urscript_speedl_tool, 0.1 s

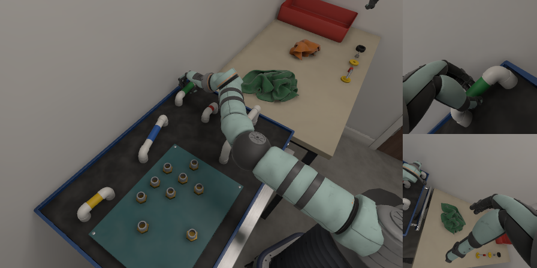R 435 242 550, 1 100 0, -44 0 90, 81, tips 13 -10 103, 18 89 104, 3 90 105. L -6 626 701, -35 91 22, 77 41 -49, 18, tips 13 -23 104, 18 -54 105, 4 -54 105. Base. Camera 645, 6 79 61, 100 -7 0

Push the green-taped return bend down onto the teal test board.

speedl(in_tool([0.000, 0.000, 0.000, 0.00, 0.00, 0.00]), a=5) # right
rq_move(0) # right
set_thumb([0.000, 0.000, 0.000]) # right
set_index([0.000, 0.000, 0.000]) # right
set_middle([0.000, 0.000, 0.000]) # right
speedl(in_tool([-0.002, -0.028, -0.065, 0.00, 0.00, 0.00]), a=5) # left
rq_move(244) # left
set_thumb([0.000, 0.000, 0.000]) # left
set_index([0.000, 0.000, 0.000]) # left
set_middle([0.000, 0.000, 0.000]) # left
set_base([0.000, 0.000, 0.00])
